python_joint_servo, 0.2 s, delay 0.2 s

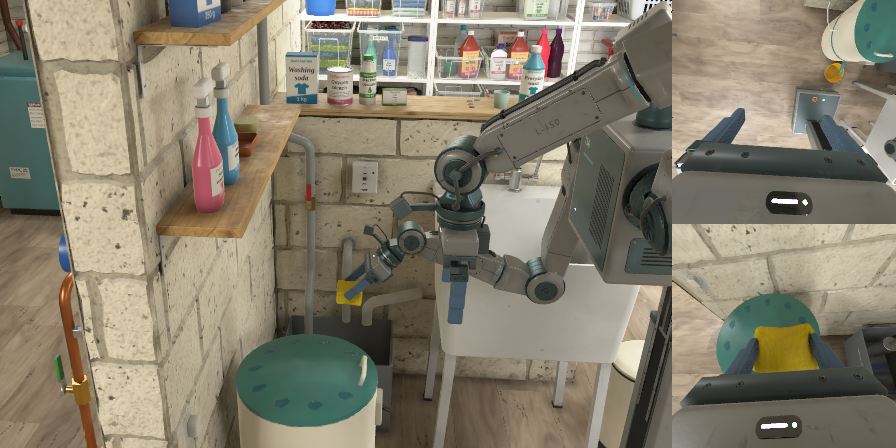R joints 7 4 104 9 -64 -1, 637 -243 848, 73 9 -68, 7 -100 -6, 73. L joints -12 146 120 138 -54 20, 451 379 1208, 0 0 -100, 0 -100 0, 110. Torso joints 785. Camera 564 1270 1732, 7 -90 -42, -100 -8 1
right.servo_j([0.123, 0.066, 1.814, 0.159, -1.117, -0.025])
right.gripper.move(0.073)
left.servo_j([-0.205, 2.552, 2.089, 2.409, -0.950, 0.346])
left.gripper.move(0.110)
torso.move(0.785)

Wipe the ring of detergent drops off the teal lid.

right.servo_j([0.121, 0.063, 1.809, 0.156, -1.110, -0.027])
right.gripper.move(0.072)
left.servo_j([-0.211, 2.549, 2.094, 2.399, -0.943, 0.353])
torso.move(0.742)
